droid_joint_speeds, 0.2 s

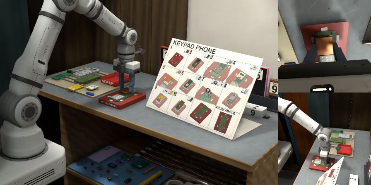R joints 3 24 103 0 53 -3, 573 -28 50, 0 0 -100, 0 -100 0, 42. Torso joints 345. Camera -701 -1145 665, 72 59 -35, 64 -77 1

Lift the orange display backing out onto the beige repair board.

[-0.26, -0.16, 0.02, 0.00, 0.13, 0.26, 0.67, 0.000]
